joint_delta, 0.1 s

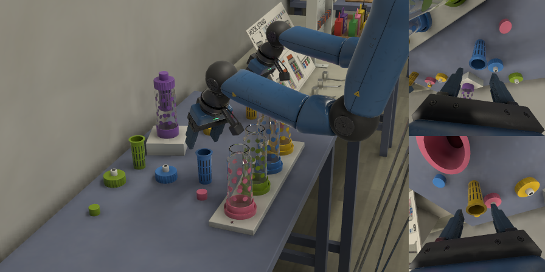R joints 16 10 85 0 -67 0, 583 -364 95, 45 -13 -89, 28 96 0, 62. L joints -14 9 92 11 -75 -23, 563 58 124, 38 -28 -88, 59 81 0, 62. Torso joints 768. Base. Camera 2 1284 793, 37 -82 -44, -92 -39 -4

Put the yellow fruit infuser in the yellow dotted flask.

R500500500500500500473 B500500500
